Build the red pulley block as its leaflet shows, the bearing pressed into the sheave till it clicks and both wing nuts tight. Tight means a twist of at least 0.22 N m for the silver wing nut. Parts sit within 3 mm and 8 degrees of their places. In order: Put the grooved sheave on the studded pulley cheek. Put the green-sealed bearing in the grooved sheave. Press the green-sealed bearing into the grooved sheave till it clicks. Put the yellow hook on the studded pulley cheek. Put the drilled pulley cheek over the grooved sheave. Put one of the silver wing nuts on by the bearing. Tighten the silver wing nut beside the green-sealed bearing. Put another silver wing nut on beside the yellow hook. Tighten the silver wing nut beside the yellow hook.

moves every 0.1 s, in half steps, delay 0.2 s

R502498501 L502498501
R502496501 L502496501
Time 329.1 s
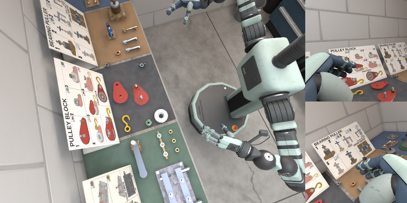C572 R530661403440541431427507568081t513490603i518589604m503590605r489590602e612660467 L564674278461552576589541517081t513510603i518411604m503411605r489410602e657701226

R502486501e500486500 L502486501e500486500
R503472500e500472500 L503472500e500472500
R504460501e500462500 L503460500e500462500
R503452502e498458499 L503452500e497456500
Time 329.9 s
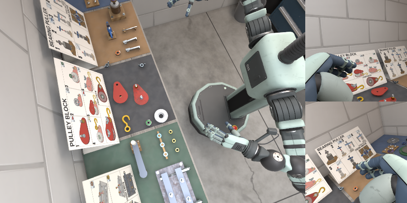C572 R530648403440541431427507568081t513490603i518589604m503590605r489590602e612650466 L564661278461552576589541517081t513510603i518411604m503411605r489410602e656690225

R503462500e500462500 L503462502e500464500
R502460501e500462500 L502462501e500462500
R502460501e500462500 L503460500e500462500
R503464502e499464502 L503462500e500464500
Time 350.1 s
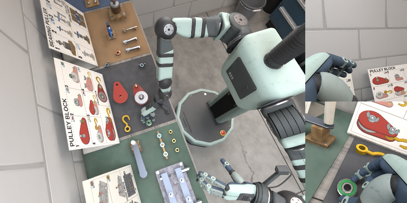C572 R497735296507587450401500486015t513520604i513558605m505537559r492534553e516642372 L547637241445552566583541537081t513510603i518411604m503411605r489410602e649663211

R488438556500510500500t501514497m500500497r500500498
R482468577500512500500r500500498e507478570
R478490591500512500500m500500498r500501498
R476500595500510500500m500500498r500501498
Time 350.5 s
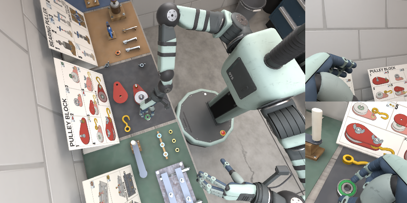C572 R495722303504587450400500491015t513519604i513558605m505537556r492534550e518632380 L547637241445552566583541537081t513510603i518411604m503411605r489410602e649663211

R475500592500510500500
R478504591500510500500
R484510571500508500500m500501499r500501499
R491520538
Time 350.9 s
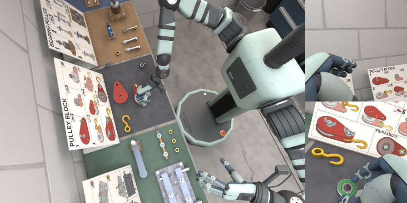C572 R490721323500587450400500499015t513520604i513558605m505537554r491535548e521631397 L547637242445552566583541537081t513510603i518411604m503411605r489410602e649663211

R498520513
R500510503
hold
hold
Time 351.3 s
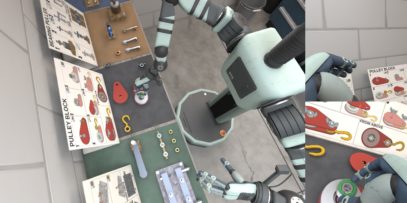C572 R487725333499587450400500503016t513520604i513558605m505538553r491536547e522634405 L547637242445552566583541537081t513510603i518411604m503411605r489410602e649663211

hold
R499502502497500498500
R496506502494500495500
R498508503
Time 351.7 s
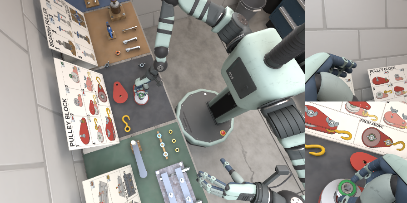C572 R487725333499587450400500503016t513520604i513558605m505538553r491536547e522634406 L547637241445552566583541537081t513510603i518411604m503411605r489410602e649663211

R500510503
R502510501
R502508501
R503506502
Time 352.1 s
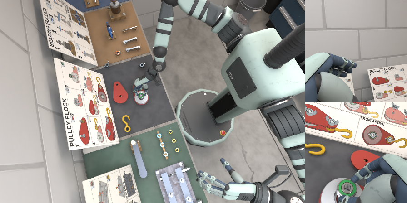C572 R487727333501585448400502503016t513520604i513558605m505538553r491536547e522636406 L547637242445552566583541537081t513510603i518411604m503411605r489410602e649663211

hold
hold
hold
R502504501
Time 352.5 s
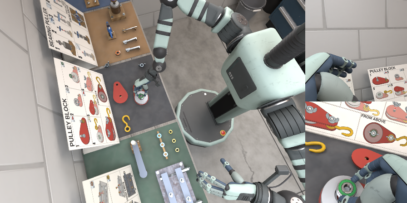C572 R487728333500585448400502503016t513520604i513558605m505538553r491536547e521637406 L547637241445552566583541537081t513510603i518411604m503411605r489410602e649663211

R502510501
R500512503
R500510503
R502506501
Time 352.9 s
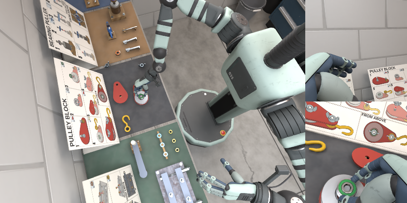C572 R487730333500585448400502503016t513520604i513558605m505538553r491536547e521638406 L547637241445552566583541537081t513510603i518411604m503411605r489410602e649663211

hold
hold
hold
Rt501507499i501493499
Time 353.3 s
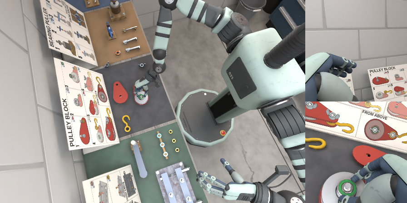C572 R487731333500585448400502503016t513520604i513558605m505538553r491536547e521639405 L547637241445552566583541537081t513510603i518411604m503411605r489410602e649663211

Rt500499500i500499500
Ri500501500
hold
Rt500499500i500501500
hold
Rt500495500i500505500
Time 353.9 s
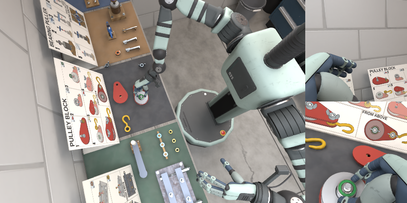C572 R487731333500585448400502503018t513518604i513560605m505538553r491536547e521639405 L547637241445552566583541537081t513510603i518411604m503411605r489410602e649663211

Rm500499504r500499504
Rm500498506r500498505
Rm500499506r500498506
Rm500500505r500499505
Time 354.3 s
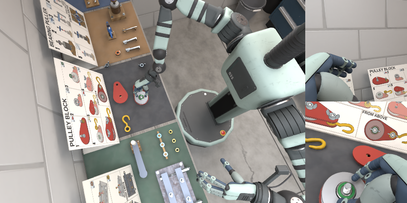C572 R487731333500585448400502503024t513514604i513564605m505538554r492535548e521639405 L547637241445552566583541537081t513510603i518411604m503411605r489410602e649663211

Rm500500504
hold
hold
R502498501510500500500t500504500i500497500
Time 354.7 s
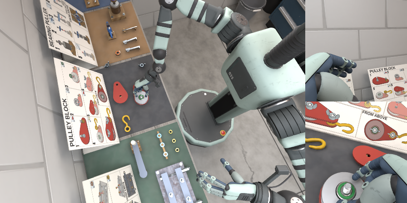C572 R487731333500585448400502503025t513513604i513565605m505536561r492533555e521639405 L547637241445552566583541537081t513510603i518411604m503411605r489410602e649663211

R501496498522500501500t500507500i500493500
R502494494526500502500t500510500i500490500
R501496496525500504500t500505500i500494500e493478447
R501496498516500502500t501512497i501489497m500500499r500500499
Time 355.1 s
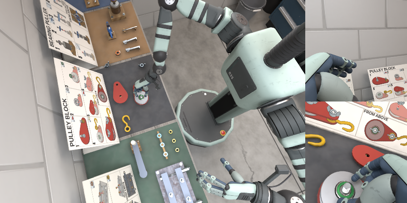C572 R487731333500590457400501503018t513518604i513561605m505536562r492534555e520636401 L547637242445552566583541537081t513510603i518411604m503411605r489410602e649663211

R503500502t500499500i500499500m500501500r500500501
R502504504t500501501i500498501r500500501
R502508504t500504499i500496499r500501500
R502510501t503525490i504477490m500500498r500500498
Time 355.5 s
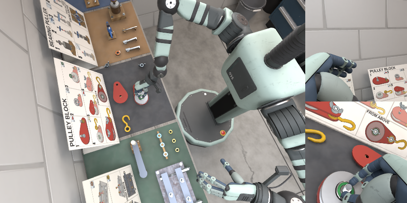C572 R487731332499594466400500503008t513524604i513553605m505537562r492533555e519633394 L547637241445552566583541537081t513510603i518411604m503411605r489410602e649663211

R502512501t500501500i500499500m500500501r501500500
R503516502t501514496i502487496m500500499r500500499
R503520502t503526490i505476490m500500497r500500498
R503524502t504533485i506469484m500500497
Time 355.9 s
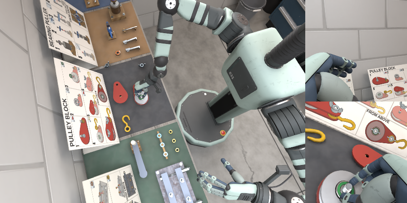C572 R486731332498594465400499503008t513524604i513553605m505537562r492534555e519634393 L547636242445552566583541537081t513510603i518411604m503411605r489410602e649663211

R503528502t504532486i506471485m500500497r500500498
Rt503530487i505473487m500500497r500500498
Rt502526490i504477490r500500498
Rt501522492i503481492m500500497r500500498
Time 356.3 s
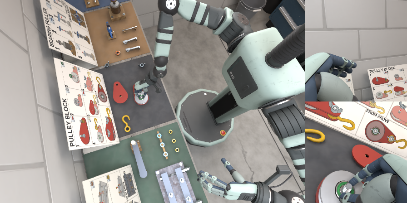C572 R486732332498593465400499503008t513524605i513552605m505537558r492534552e519635393 L547636242445552566583541537081t513510603i518411604m503411605r489410602e649663211

Rt501519494i502484494r500500498
Rt501517495i502486495
R506520502t501513497i502490497m500500501r500500501
R506510502t500504499i500499499m500499504r500500504
R504496501t500498500i500504500m500500503r500499505
R504480501t499497500i499505500m500498504r500500504
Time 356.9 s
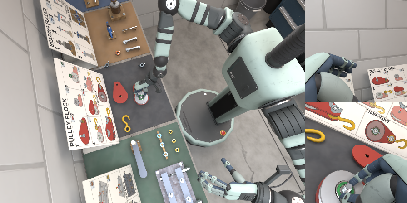C572 R486732332498594465400499503009t513524605i513552605m505537555r492534550e519634393 L547637242445552566583541537081t513510603i518411604m503411605r489410602e649663211

R503466502t499496500m500499503e507482510
R505462504m500499503
R503476502t500499500
Rm500501501
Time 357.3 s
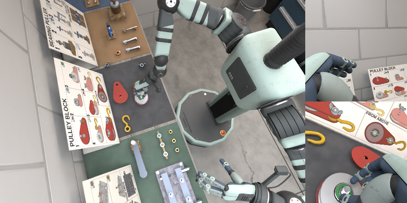C572 R487728332499594466400500503012t513522604i513557605m506535560r492534555e520631394 L546637241445552566583541537081t513510603i518411604m503411605r489410602e649663211

hold
Rm500501501
hold
Rt500497501i500504502
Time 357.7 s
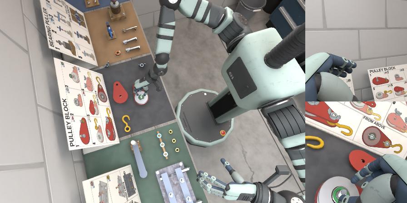C572 R487725332499594466400500503014t512521604i512558605m506536561r492534555e520630395 L547637241445552566583541537081t513510603i518411604m503411605r489410602e649663211

Rt500488502i500514502
Rt500477501i500524500
Rt500474498i500524497
Rt501481497i501516497
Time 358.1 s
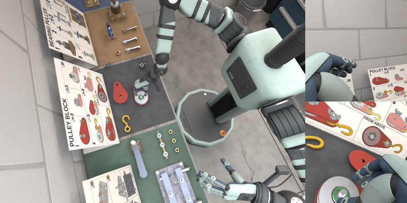C572 R487725332499594466400500503027t512513606i512568607m506536562r492534555e520630395 L547637241445552566583541537081t513510603i518411604m503411605r489410602e649663211

hold
Rt500496499
hold
R500496500502500501500t500502501i500498501
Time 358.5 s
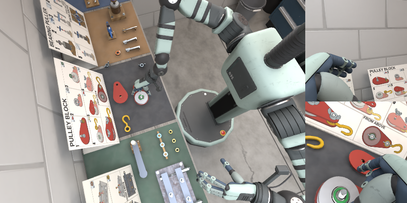C572 R487725332499594466400500503059t513491604i513588604m506536562r492534555e520630395 L547637241445552566583541537081t513510603i518411604m503411605r489410602e649663211

R491482483507496500500t500505501i500495501
R481468458512490501500t500508500i500491499
R466474426519486502500t500510496i500490494
R454488402526484502500t500509494i500490490
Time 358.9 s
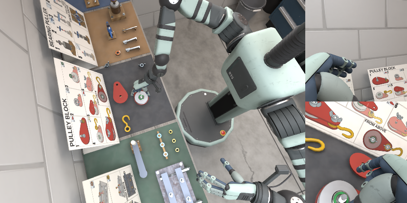C572 R485723329499595469400500501055t513493604i513584605m506536562r492534555e521628393 L547636242445552566583541537081t513510603i518411604m503411605r489410602e649663211

R448498390528482503500t500506494i500491488
R448504393526482502500i500491492
R453518404523484503500i501491496
R462532418520484503500t499495490i501491499
